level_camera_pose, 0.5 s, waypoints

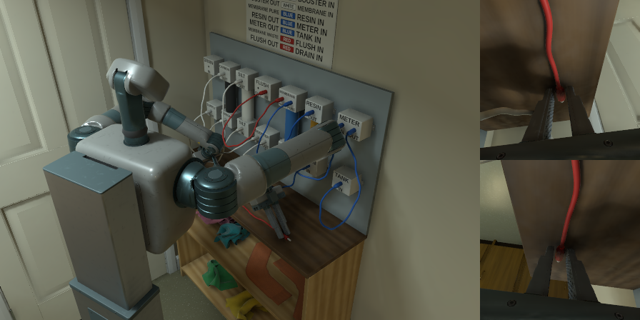R 141 1024 1161, 40 76 -50, 78 0 62, 21. L -219 1024 1620, -40 77 50, -79 0 -62, 22. Base. Camera 1042, -1 52 85, 100 2 0
R535756540540576450578500562021 L445756655460577550421500438022 B500500500

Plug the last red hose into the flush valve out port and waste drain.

R535756540540576450578500562000 L445756655460577550421500438000
